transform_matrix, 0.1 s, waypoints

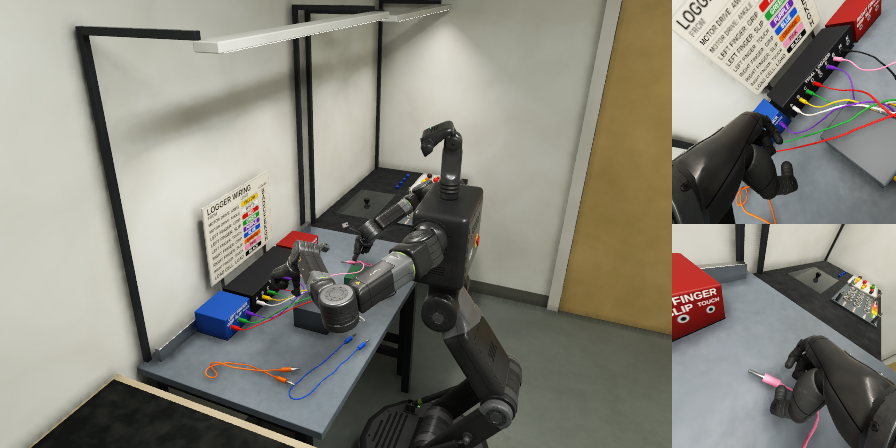R 428 -315 853, 30 9 -95, 29 -96 0, 16, tips 17 25 106, 17 69 108, 6 44 74, -10 40 66, -22 39 60. L 444 243 999, 0 0 -100, -94 35 0, 17, tips 16 -25 106, 17 -69 107, 6 -44 75, -10 -40 66, -22 -39 60. Base. Camera -284 1542 1947, 36 -83 -43, -92 -39 -1
right matrix: 0.911 0.287 0.296 0.428 0.274 -0.958 0.088 -0.315 0.309 0.001 -0.951 0.853; gripper: 0.016; thumb: 0.017 0.025 0.106; index: 0.017 0.069 0.108; middle: 0.006 0.044 0.074; ring: -0.010 0.040 0.066; little: -0.022 0.039 0.060
left matrix: -0.348 -0.937 0.001 0.444 -0.937 0.348 0.000 0.243 0.000 -0.001 -1.000 0.999; gripper: 0.017; thumb: 0.016 -0.025 0.106; index: 0.017 -0.069 0.107; middle: 0.006 -0.044 0.075; ring: -0.010 -0.040 0.066; little: -0.022 -0.039 0.060
base: 0.000 0.000 0.000

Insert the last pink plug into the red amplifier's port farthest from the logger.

right matrix: 0.911 0.289 0.294 0.439 0.275 -0.957 0.088 -0.312 0.307 0.001 -0.952 0.828; gripper: 0.017; index: 0.017 0.069 0.107; middle: 0.006 0.044 0.075; little: -0.021 0.039 0.060
left matrix: -0.357 -0.934 0.000 0.444 -0.934 0.357 -0.014 0.244 0.013 -0.005 -1.000 0.999; gripper: 0.016; thumb: 0.017 -0.025 0.106; index: 0.017 -0.068 0.107; middle: 0.006 -0.043 0.074; little: -0.021 -0.039 0.060
base: 0.000 0.001 0.000
